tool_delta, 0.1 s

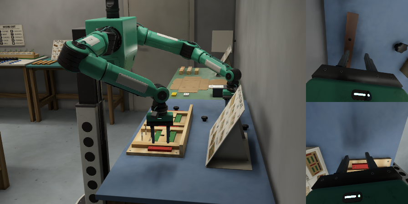R 13 566 1325, 0 100 -1, -100 0 6, 52. L 443 622 1869, -1 100 -1, -98 -1 18, 48. Base. Camera 681, -1 29 96, 100 3 0

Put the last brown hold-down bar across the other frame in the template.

R500500500 L494469511501500500500 B500500500
